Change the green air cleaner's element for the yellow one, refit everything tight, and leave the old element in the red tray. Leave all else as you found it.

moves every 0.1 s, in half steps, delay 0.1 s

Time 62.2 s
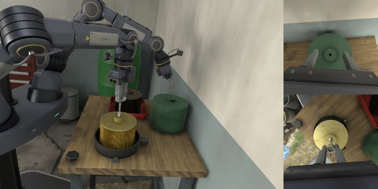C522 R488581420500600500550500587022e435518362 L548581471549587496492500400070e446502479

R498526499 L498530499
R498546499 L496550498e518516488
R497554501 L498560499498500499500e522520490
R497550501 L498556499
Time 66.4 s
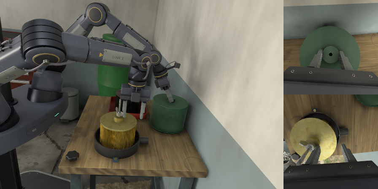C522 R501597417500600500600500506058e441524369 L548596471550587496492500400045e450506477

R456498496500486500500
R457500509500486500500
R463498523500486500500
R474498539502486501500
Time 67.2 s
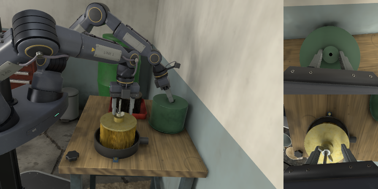C522 R490597424500600499597500526058e438521369 L548596471550587496492500400045e450506477

R531498523500486500500
R537498510500488500500
R535498496500488500500
R528500477501486498500
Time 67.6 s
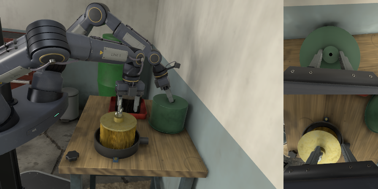C522 R496597430500600500594501535058e442525375 L548596471550587496492500400045e450506477

R521500463501486498500
R512498457501486498500
R500498461500486500500
R484498467500486500500
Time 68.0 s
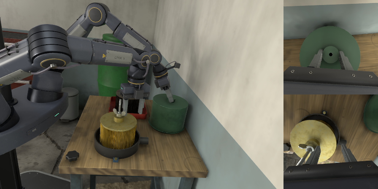C522 R501597424500600500590500544058e443527372 L548596471550587496492500400045e450506477

R467500476500486500500
R458498486500486500500
R457498498500486500500
R459498514500486500500
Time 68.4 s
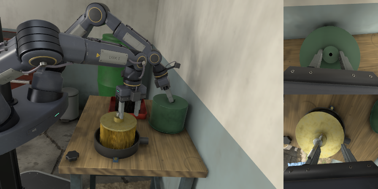C522 R496598419500600500585500553058e440524366 L548596471550587496492500400045e450506477

R459500532499486502500
R465500544499486502500
R477498547500486500500
R497498542500486500500
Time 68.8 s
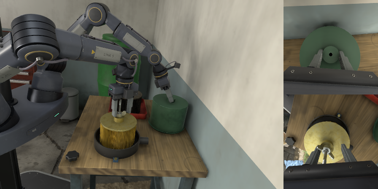C522 R489598424500600500579500561058e439522366 L548596471550587496492500400045e450506477

R513498539500486500500e522524529
R525500533500488500500
R530500520500488500500
R534500502500486500500
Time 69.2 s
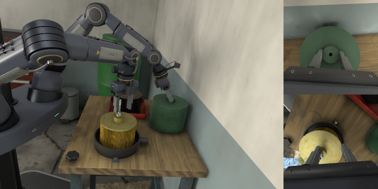C522 R491598432500600500573501569058e442525372 L548596471550587496492500400045e450506477

R536498483501486498500
R531498470501486498500
R522498466501486498500
R506500463500486500500
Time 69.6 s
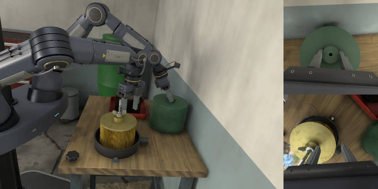C522 R498598430500600500565500576058e444528374 L548596471550587496492500400045e450506477

R488498462500486500500
R473498466500486500500
R465498476500486500500
R458498490500486500500
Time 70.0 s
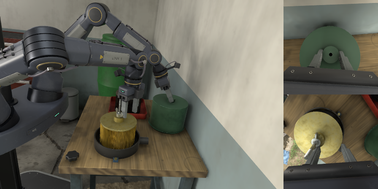C522 R497598423500600500557500582058e442527368 L548596471550587496492500400045e450506477

R451498507500486500500
R452500520500486500500
R457500529499486502500
R472498518499490502500
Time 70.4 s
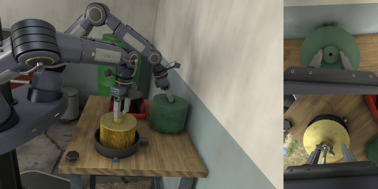C522 R488598423500600500549500587058e439524364 L548596471550587496492500400045e450506477

R490498489500496500500
R503498469
R512498468
R511498481e503512488
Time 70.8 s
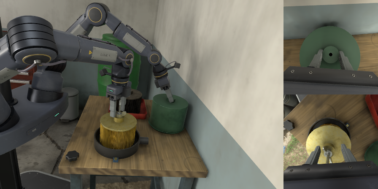C522 R486598423500600500545500589058e438523363 L548596471550587496492500400045e450506477

hold
R499500497
hold
R498500499500500500460
R498498499500500500460
